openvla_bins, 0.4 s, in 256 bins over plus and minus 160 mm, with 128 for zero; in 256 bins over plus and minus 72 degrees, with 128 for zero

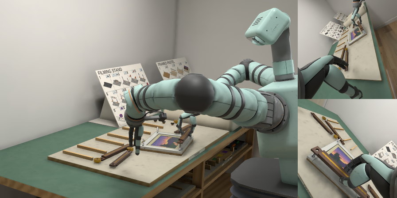R 152 140 1724, -6 98 18, -94 -11 32, 16, tips 13 26 104, 17 53 105, 3 55 104. L -42 154 1354, -4 98 21, 17 21 -96, 72, tips 12 3 105, 18 -82 106, 3 -82 105. Base. Camera 560, 4 -98 -20

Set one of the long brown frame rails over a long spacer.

128 134 129 128 128 128 3 128 128 128 128 128 128 128 128 128 128 128 128 128 128 128 227 128 128 128 128 128 128 128 128 128 128 128 128
